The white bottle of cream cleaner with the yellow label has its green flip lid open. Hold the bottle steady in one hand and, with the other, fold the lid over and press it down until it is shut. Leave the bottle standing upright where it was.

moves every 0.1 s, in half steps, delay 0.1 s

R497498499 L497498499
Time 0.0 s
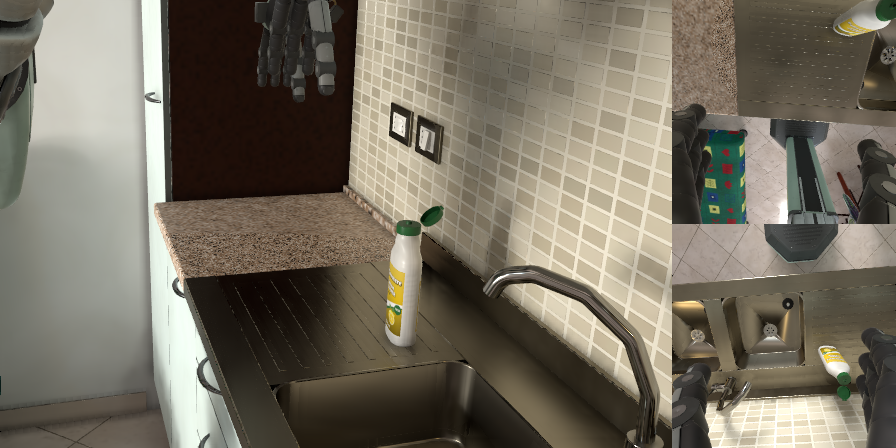C519 R487534499500600499469501595126t500425645i523574647m500574647r477574647e446458433 L475551586499600500531501405126t500576645i523426647m500426647r477426647e404470610

R501510506500500496500t500503500i500496500m500496500r500496500
R505530520504502489500t500505500i500495500m500495500r500495500
R511552537505504484500
R516568550506504477500i500501500m500501500r500501500
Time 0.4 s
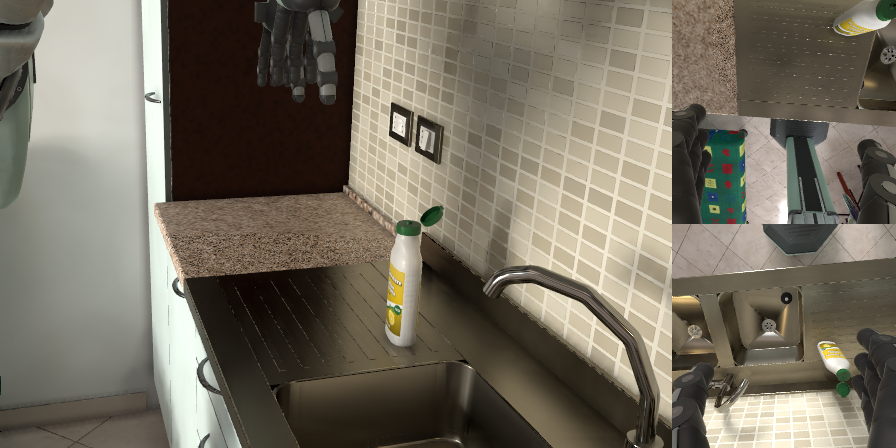C519 R489540503507600501470501595122t500429645i523569647m500569647r477569647e450461433 L475551586499600500531501405126t500576645i523426647m500426647r477426647e404470610

R518578558506504472500t500507502i500497501m500497501r500497501e537522529
R519582560508504471500t500500499i500499500m500499500r500499500e536520540
R519580560508504471500t500502500i500499500m500499500r500499500e536522551
R518580558508504471500t500510502i500495501m500495501r500495501e535524563
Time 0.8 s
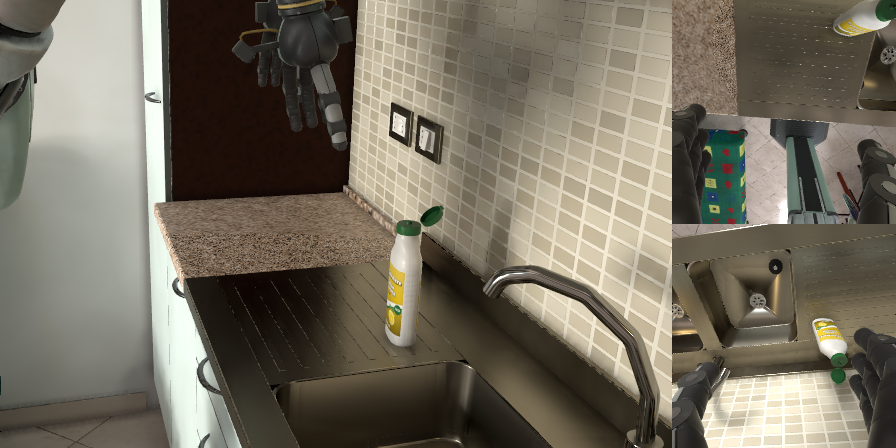C519 R494558516527596505473502596118t500432645i523568647m500568647r477568647e458465442 L475551586499600500531501405126t500576645i523426647m500426647r477426647e404470610

R518582558508502471500t500499500i500501500m500501500r500501500e534526573
R519580557508502471500t500506502i500497501m500497501r500497501e532530582
R519582557508504471500t500495498i500502499m500502499r500502499e528538593
R519582557508504471500i500501499m500501499r500501499e523546600
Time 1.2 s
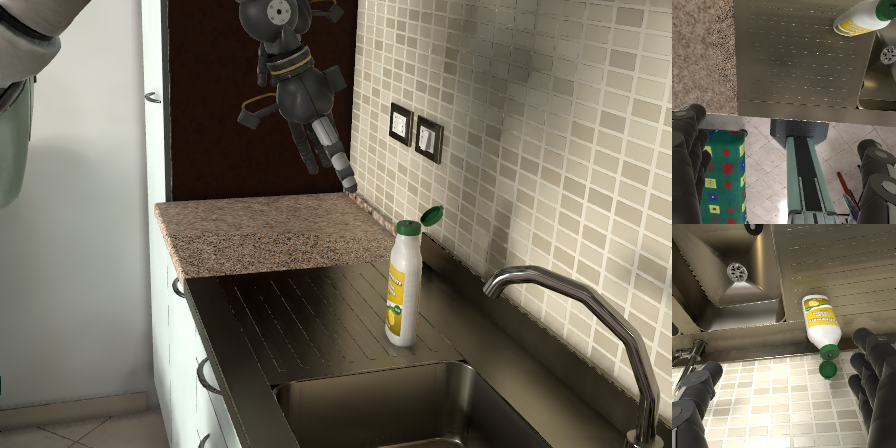C519 R499576529546588509476502597113t500436647i523566648m500566648r477566648e464472460 L475551586499600500531501405126t500576645i523426647m500426647r477426647e404470610

R519584557508504471500e519554607
R519582557508504471500e513562612
R521582556508504471500e512578610
R521582556507504470500e522604594
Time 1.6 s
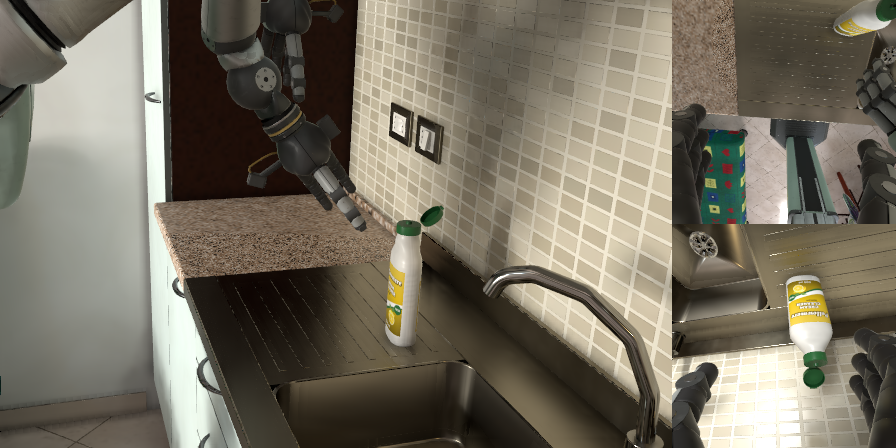C519 R504594542564576512480501598118t500431645i523568647m500568647r477568647e467485483 L475551586499600500531501405126t500576645i523426647m500426647r477426647e404470610

R520576550506504472500e526618574
R518562540505502478500e516604555
R512546530503502483500e510584538
R507532519503502487500e506566526
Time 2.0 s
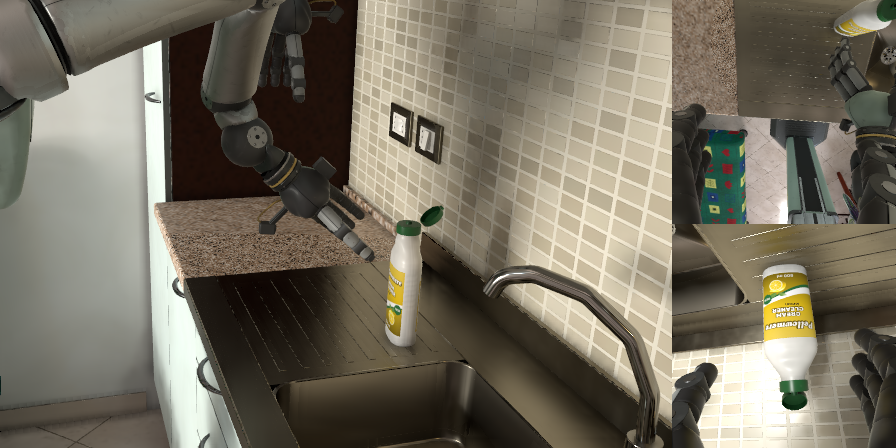C519 R508608553575565513482500598119t500431645i523568647m500568647r477568647e470507496 L475551586499600500531501405126t500576645i523426647m500426647r477426647e404471610

R503518510503502492500e503538514
R500506500e499514507
hold
hold
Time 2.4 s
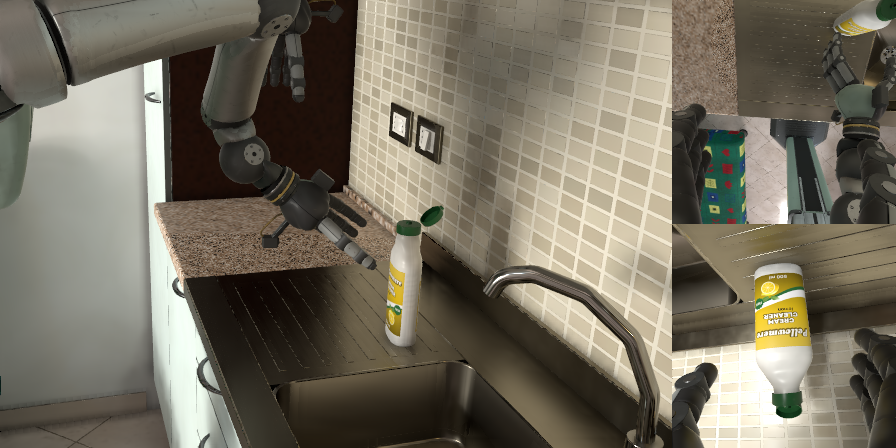C519 R508610554577562514483500599119t500431645i523568647m500568647r477568647e470511498 L475551586499600500531500405126t500576645i523426647m500426647r477426647e404470610

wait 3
R497496495
hold
R498498496
hold
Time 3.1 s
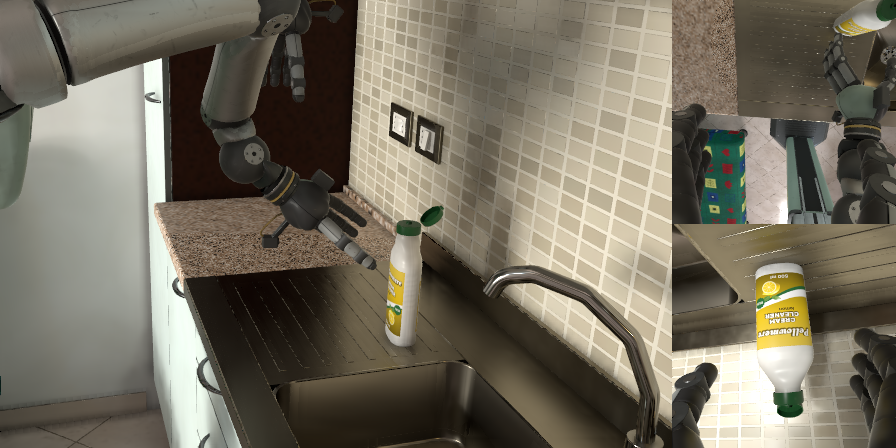C519 R508610554577562514483500599119t500431645i523568647m500568647r477568647e470511498 L475551586499600500531501405126t500576645i523426647m500426647r477426647e404470610

hold
R513516500t500503500i500498500m500498500r500498500e513528491 L507508492499506494500t500498500i500502500m500502500r500502500
R530538501t500506500i500495500m500495500r500495500e523554484 L516520488496510487500t500494500i500506500m500506500r500506500
R548560503e532582471 L526532485492516479500t500491500i500509500m500509500r500509500
R558570505i500496500m500496500r500496500e531590467 L531540482490520476500t500490500i500510500m500510500r500510500
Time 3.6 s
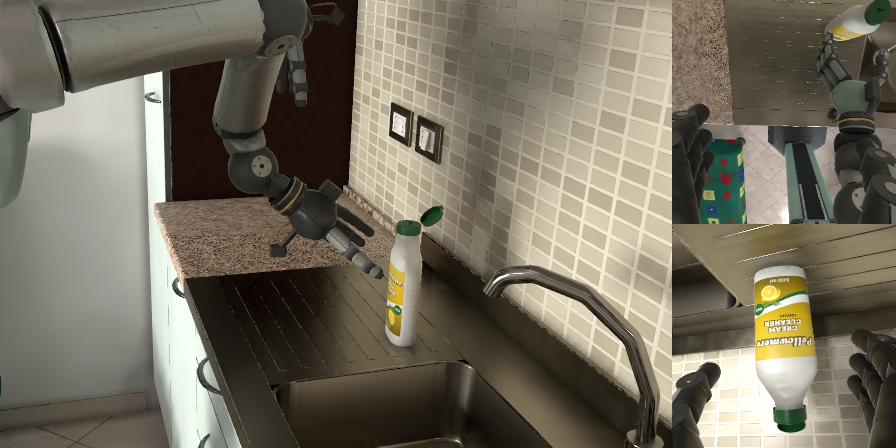C519 R514618555577562513483500599110t500436645i523563647m500563647r477563647e475522494 L479555585508600497524495403120t500570645i523432647m500432647r477432647e403474614

R554564505t500502500i500496500m500496500r500496500e522578473 L535540480489522474500t500490500i500510500m500510500r500510500
R544552503i500496500m500496500r500496500e512562479 L535540480491522473500t500492500i500510500m500510500r500510500
R531534500t500502500i500496500m500496500r500496500e504542485 L536536482491522473500t500494500i500511500m500511500r500511500
R520522499t500503500i500496500m500496500r500496500 L538536481490522471500t500494500i500511500m500511500r500511500
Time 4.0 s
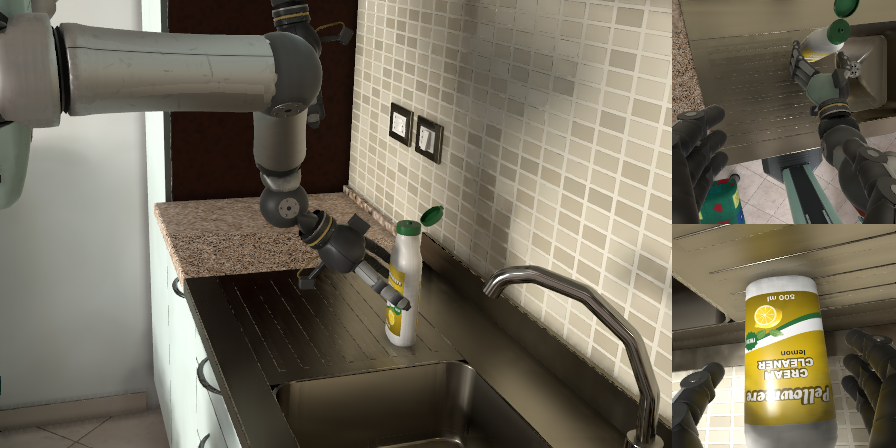C519 R525630556577562513483500599103t500438645i523559647m500559647r477559647e478535490 L488565581526596487505486401098t500560646i523445647m500445647r477445647e402482623

R509510500t500504500i500496500m500496500r500496500 L540536482490522471500t500493500i500511500m500511500r500511500
Ri500496500m500496500r500496500 L543536483489522474500t500492500i500511500m500511500r500511500
R499498498t500503500i500495500m500495500r500495500 L547534483489522474500t500492499i500511500m500511500r500511500
Rt500503500i500495500m500495500r500495500 L549532482491522473500t500491499i500511500m500511500r500511500
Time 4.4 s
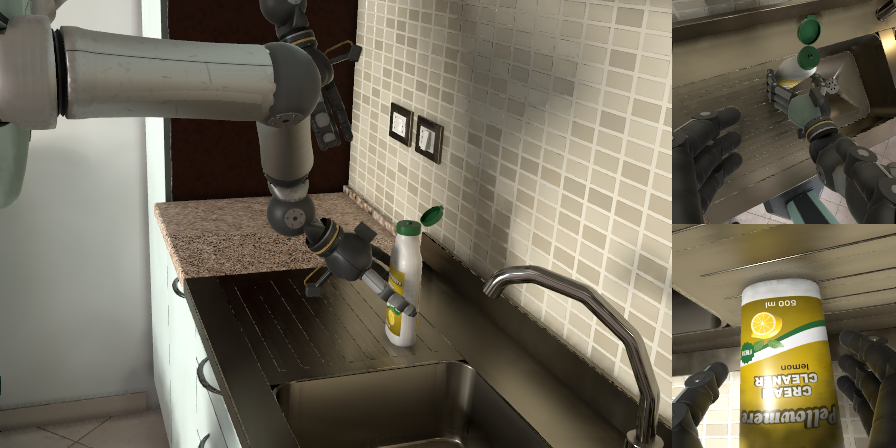C519 R526632557577562514483500598095t500441645i523554647m500554647r477554647e478536490 L498573577541588474484479404077t500553646i523458647m500458647r477458647e403492629

Rt500504500i500495500m500495500r500495500 L551532481491522473500t500490500i500505500m500505500r500505500
Rt500504500i500495500m500495500r500495500 L552530483491522473500t500490500i500504500m500504500r500504500
Rt500504500i500495500m500495500r500495500 L555528484490522471500t500490500
Rt500504500i500495500m500495500r500495500 L555528484491520473500t500499500i500501500m500501500r500501500
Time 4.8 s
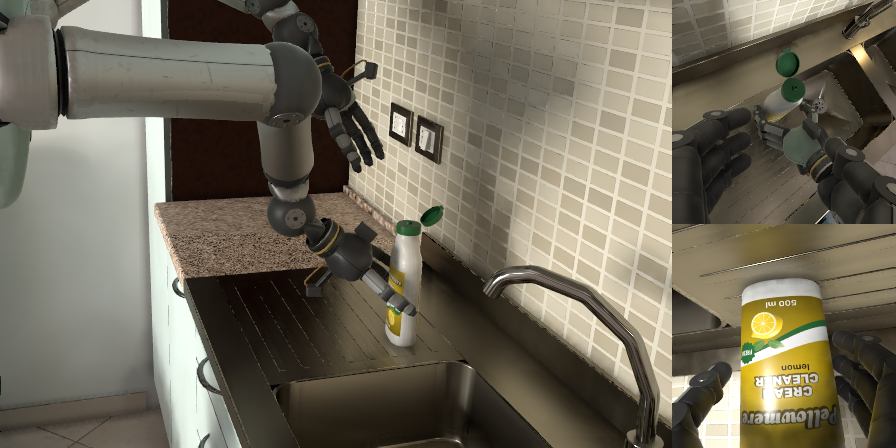C519 R526632556577562514483500598086t500445645i523548647m500549647r477548647e478536490 L511580574552576461463478410061t500542645i523464647m500464647r477464647e407502632

Rt500505500i500495500m500500499r500495500 L548524485491518478500t500497499i500504499m500504499r500504499
Rt500505500i500495500m500501500r500495500 L539518485493516481500t500499500i500501500m500501500r500501500
Rt500505500i500495500r500495500 L528512488495512485500t500495500
Rt500505500i500495500r500501500 L518506491497508490500t500496500i500501500m500501500r500501500
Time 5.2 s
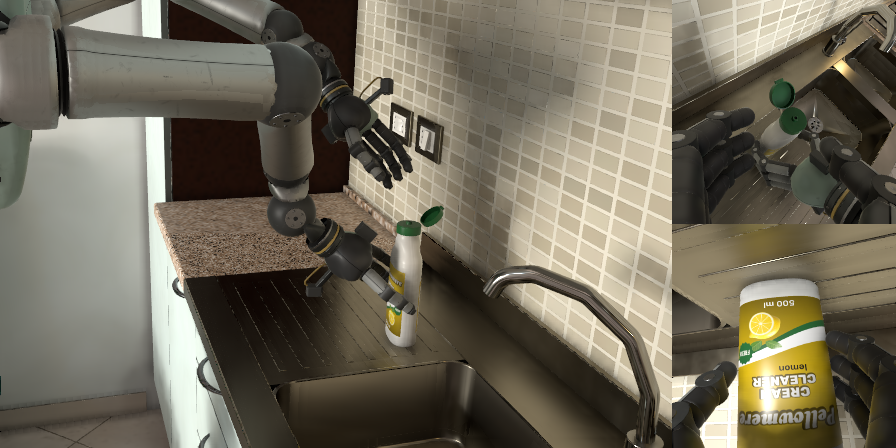C519 R526632557577562514483500598081t500450645i523543647m500549646r477544647e478536490 L520584571556566450450480416056t500540645i523466647m500466647r477466647e411510632

Rt500505500i500495500r500501500 L508502494499504494500t500491499i500505499m500505499r500505499
Rt500504500i500499500 Lt500498500i500499500m500499500r500499500
Rt500502500i500498500m500498500r500498500 Li500498500m500498500r500498500
Rt500509500i500495500m500495500r500494500
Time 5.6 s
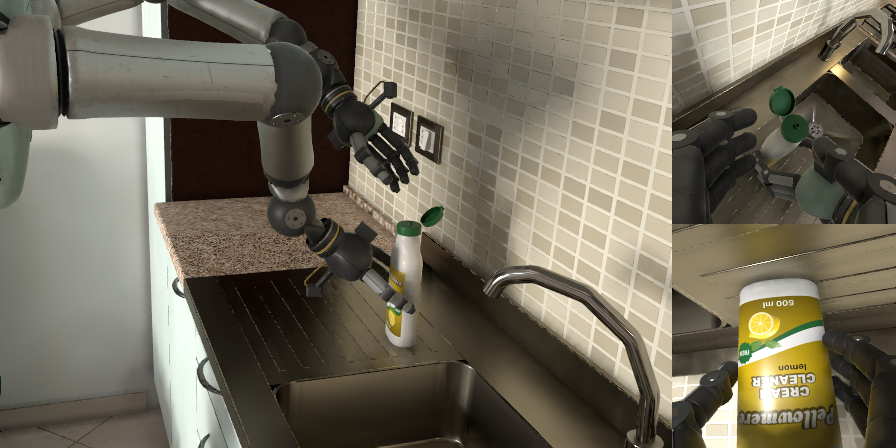C519 R526632556577562514483500598078t500452645i523541647m500549647r477545647e478536490 L522585571557564449448481417051t500535645i523467646m500467646r477467646e412512632

Rt500515499i500491499m500491500r500491500 Li500499500m500499500r500499500
Rt500517498i500490499m500492500r500491499
R497498499t500518498i500489499m500491500r500490499 L498498496
Ri500488499r500490499 L497496495
hold
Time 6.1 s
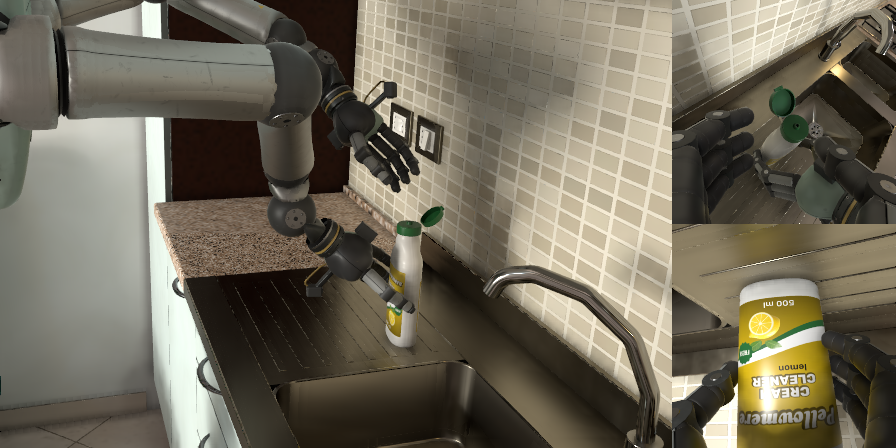C519 R526632557577562514483500599073t500454645i523540647m500546647r477543647e478536490 L522585570557564449448480417053t500536645i523466646m500466646r477466646e412512632

Ri500489499r500490499
hold
R496498497
L507498492
L523502480
L544504467500502500500
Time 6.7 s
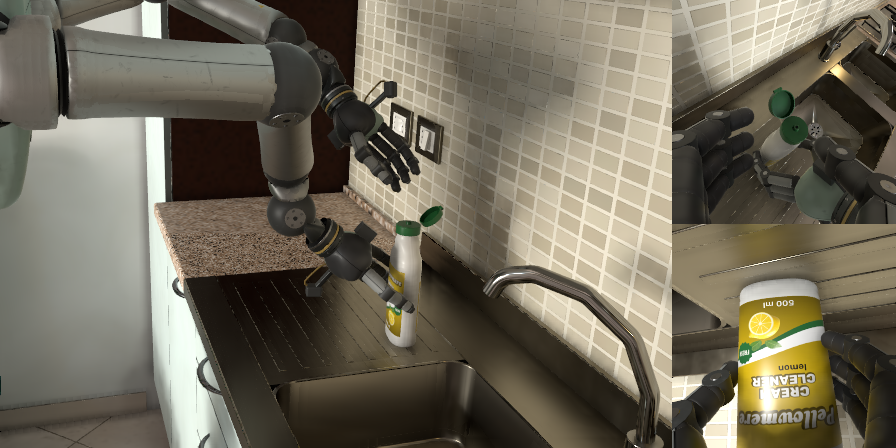C519 R526632557577562514483500598073t500454645i523540647m500545647r477543647e478536490 L523584570557564449448481417053t500536645i523466646m500466646r477466646e414512630

L561508456
L568508453500502500500
L565506455
L546508457
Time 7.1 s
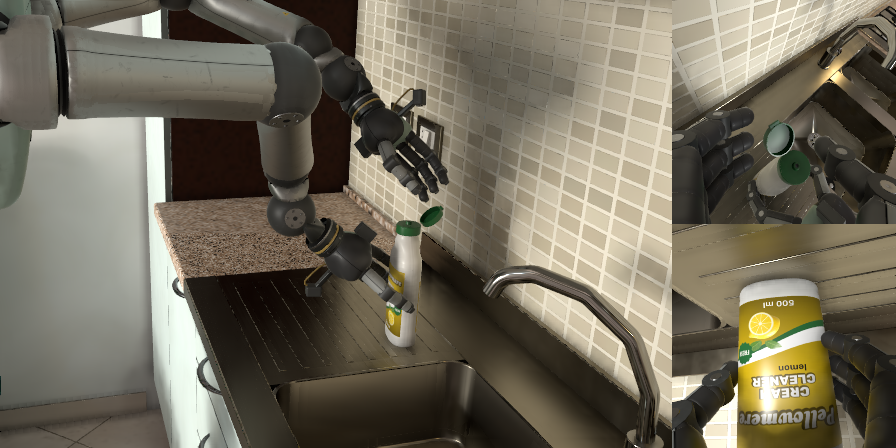C519 R526632557577562514483500598073t500454645i523540647m500546647r477543647e478536490 L537586561556564448446480418053t500536645i523466646m500466646r477466646e427515619

L522516454
L499514458
L481502471e504496494
R497498499 L470488484
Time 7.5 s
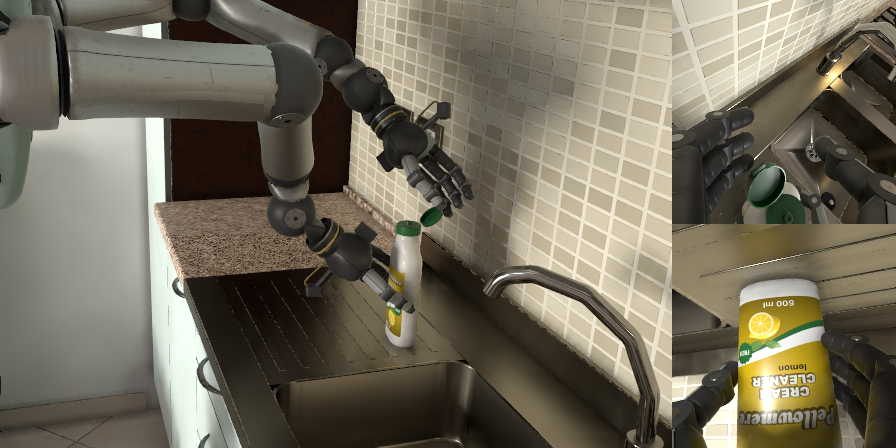C519 R526632556577562514483500598073t500454645i523540647m500545647r477543647e478536490 L541589552556564448446480418053t500536645i523466646m500466646r477466646e431516615

L464480491
R497498499 L461478493
L460476491
L458480492
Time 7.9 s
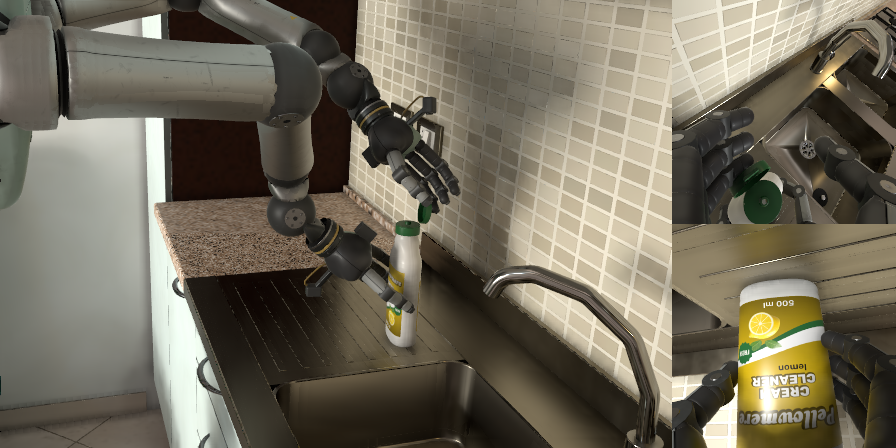C519 R526632557577562514483500598073t500454645i523540647m500545647r477543647e478536490 L534586550557564448447481418053t500536645i523466646m500466646r477466646e426512619

L458486492
L461496493
L467504492
L476514492
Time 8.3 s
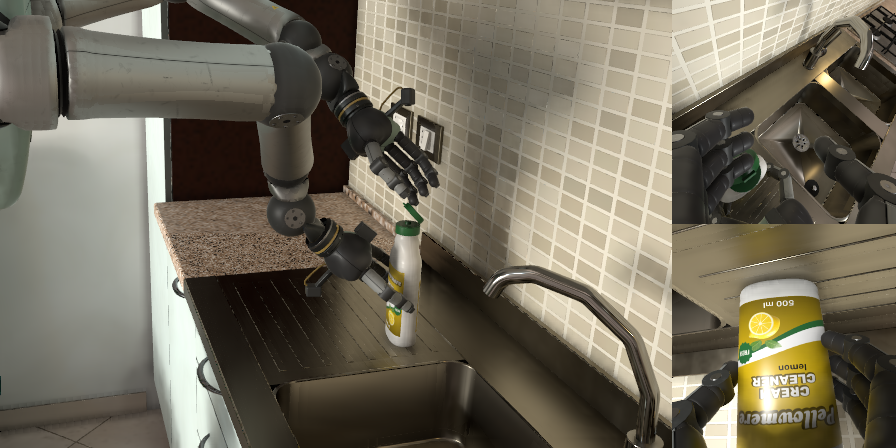C519 R526632557577562514483500598073t500454645i523540647m500545647r477543647e478536490 L525584549557564448447481418053t500536645i523466646m500466646r477466646e422510623

L486520494
L495520494
L501522493
L504520494
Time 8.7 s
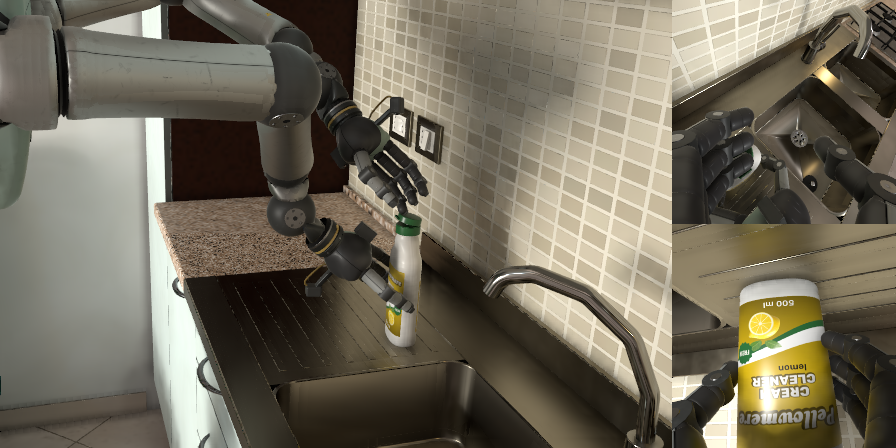C519 R526632557577562514483500598073t500454645i523540647m500545647r477543647e478536490 L523588548556564448446481418053t500536645i523466646m500466646r477466646e422513623

L502520495
L501520493
L499516494r500495502
hold
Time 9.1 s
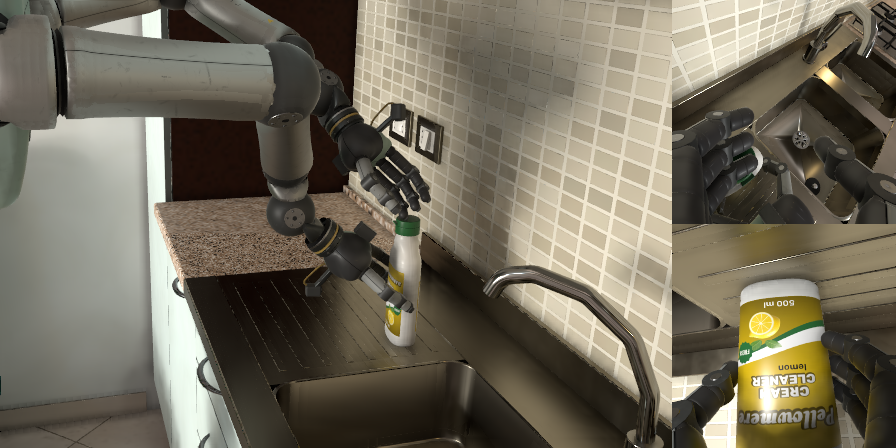C519 R526632557577562514483499598073t500454645i523540647m500545647r477543647e478536490 L524590548557564449446482418053t500536645i523466646m500466646r477470645e423514623

Lr500492503
Lr500491503
Rt500509500i500494500m500496500r500495500 L497502495t500503500i500497500m500497500r500487503
Rt500499500i500500501m500500501r500499500 L496478496t500507500i500493500m500493500r500482503
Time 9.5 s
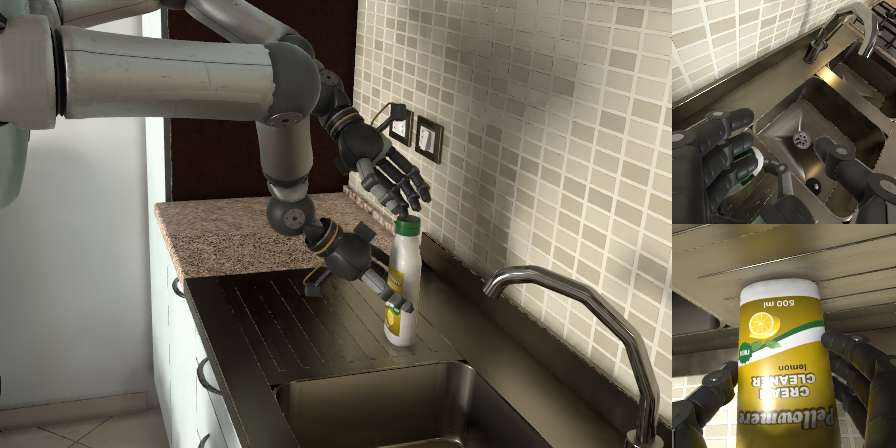C519 R526632557577562514483499598074t500454645i523540647m500546647r477543647e478536490 L524589548557564449446482418053t500536645i523465646m500465646r477468646e423513622

Ri500501500m500501500r500501500 L489448505t500510500i500490500m500490500r500478501
Rt500499500 L474420520t500512500i500489500m500489500r500486499
Rt500499500i500501500m500501500 L452420539t500512500i500489500m500489500r500493499e443458535
Rt500499500i500501500m500501500r500501500 L435436554t500512500i500488500m500488500r500495499e428468544
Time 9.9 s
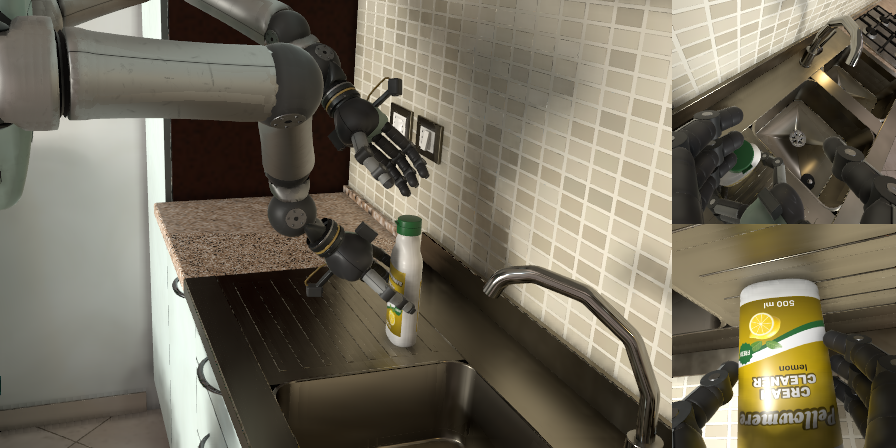C519 R526632556577562514483500598077t500452645i523542647m500547647r477545647e478536490 L519576553557564448447481418077t500548645i523453647m500453647r477448647e415506628

R487496497t500495500i500505500m500505500r500505500 L433456558t500512500i500488500m500488500r500494500e427482543
R472494494t500491500i500511500m500508500r500510500 L443466553t500513500i500488500m500488500r500491500
R450492489t500489500i500514500m500510500r500513500 L459474538t500513500i500489500m500489500r500490500
R430490485t500489500i500514500m500511500r500511500e496506506 L471482523t500514500i500489500m500489500r500489500
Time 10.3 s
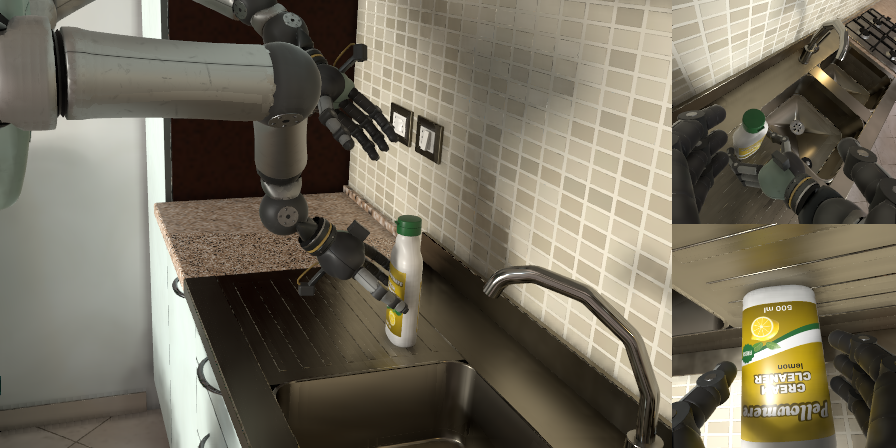C519 R520631556577562514483500598092t500445645i523551647m500555647r477554647e478536489 L506568564557564448447481418105t500562645i523439647m500439647r477439647e399503636

R413484483t500488500i500512500m500511500r500510500e490504516 L481490512t500513500i500490500m500490500r500489500
R404474483t500490500i500511500m500511500r500510500e486500525 L490494503t500506501i500491500m500491500r500491500
R408468485t500487499i500511499m500511499r500511499e480480541 Lt500506500
R422470487t500491501i500510500m500509500r500509500e469454560 Lt500503499r500498500
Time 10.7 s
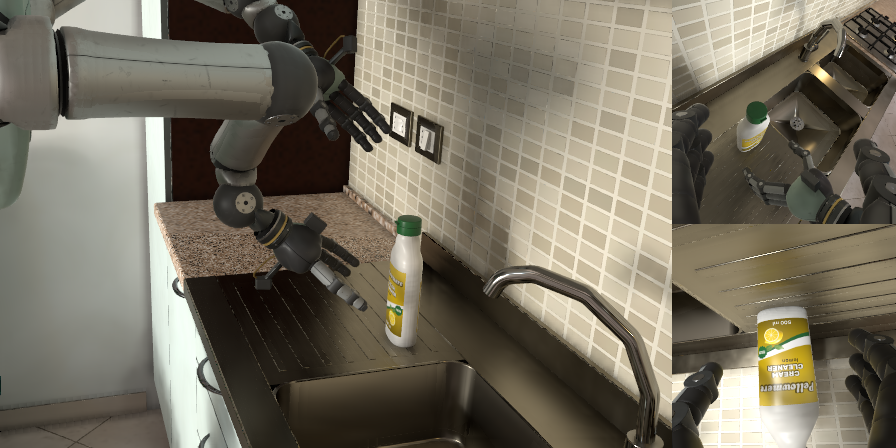C519 R501626552577562515482499598119t500432645i523566647m500569647r477567647e475535494 L504567566556564448446481418126t500573646i523427647m500427647r477427647e396502637

R441474489i500508500m500505500r500507500e461442562
R460480491t500496500i500504500e466454548 L499498498
R476488492e478468527
R490494494e492492511
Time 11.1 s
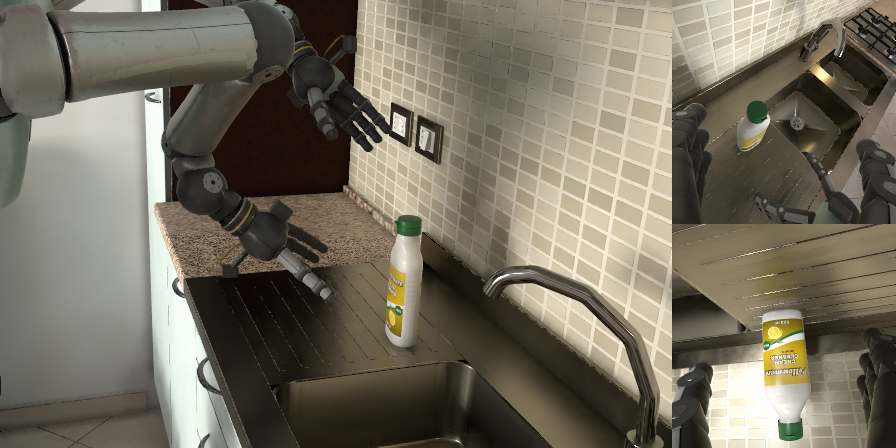C519 R492622551578562514483500598126t500426646i523574647m500574647r477574647e468524504 L504567567556564448446480418126t500575645i523426647m500426647r477426647e396502637

Re497498504 Lt500501500
hold
R497498499
hold
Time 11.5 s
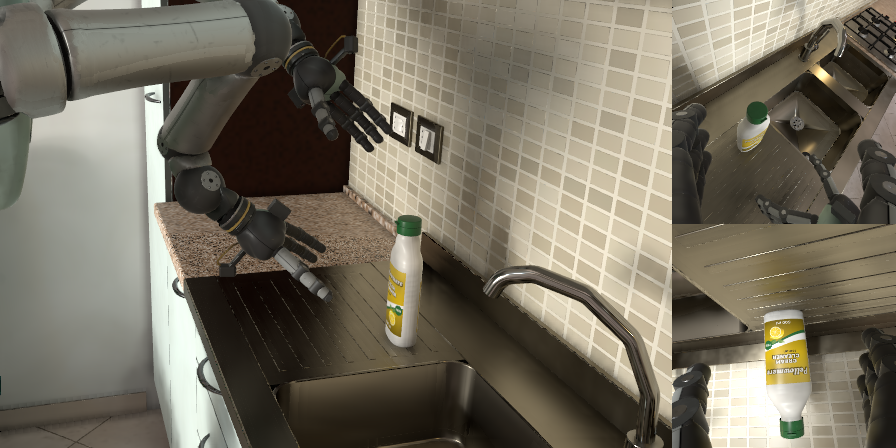C519 R492622551577562514483500599126t500424645i523574647m500574647r477574647e468524505 L504567566556564448446481418126t500576645i523426647m500426647r477426647e397503637

hold
hold
hold
hold
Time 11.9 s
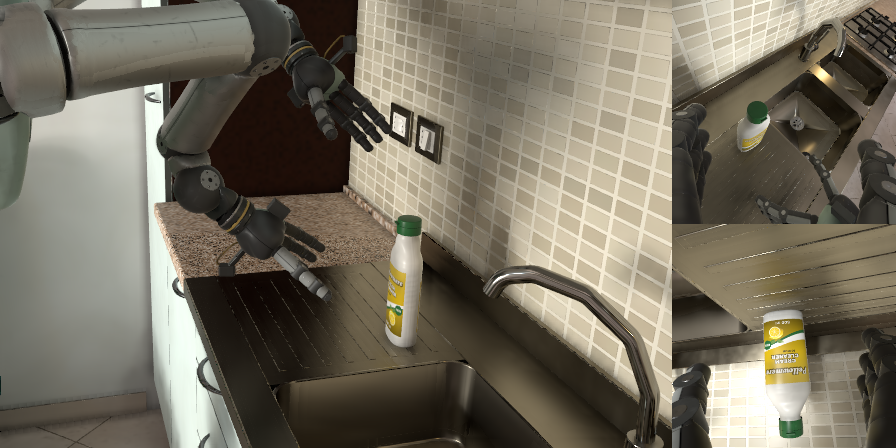C519 R491622551577562514483500599126t500424645i523574647m500574647r477574647e468524505 L504567566556564448446481418126t500576645i523426647m500426647r477426647e396503637

hold
hold
hold
hold
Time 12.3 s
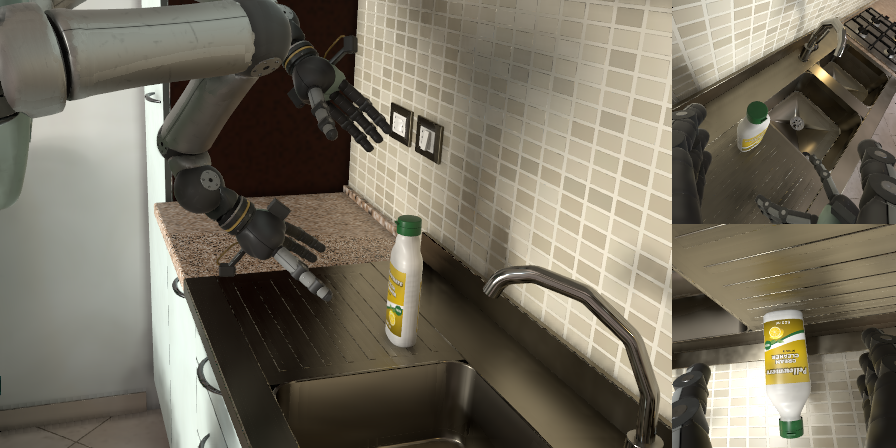C519 R491622551577562514483500599126t500424645i523574647m500574647r477574647e468524505 L504567566556564448446481418126t500576645i523426647m500426647r477426647e396503637

done
